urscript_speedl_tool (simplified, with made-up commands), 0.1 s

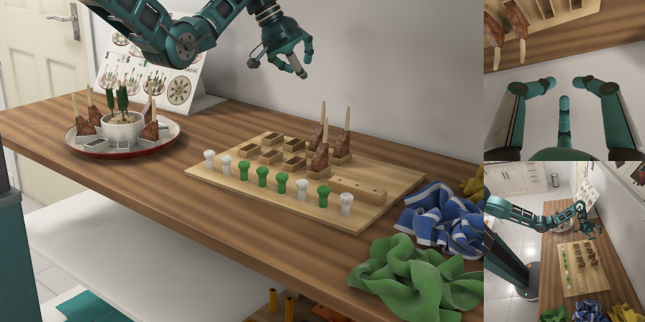R 134 345 1349, 44 76 48, -21 -43 88, 32, tips 0 -25 153, 21 12 152, -21 12 152. Base. Camera 1415, 0 40 92, 100 1 0

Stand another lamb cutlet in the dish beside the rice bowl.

speedl(in_tool([-0.103, -0.157, -0.018, 0.11, 0.57, -1.20]), a=5)
rq_move(199)
set_thumb([0.000, 0.000, 0.000])
set_index([0.000, 0.000, 0.000])
set_middle([0.000, 0.000, 0.000])
set_base([0.000, 0.000, 0.00])
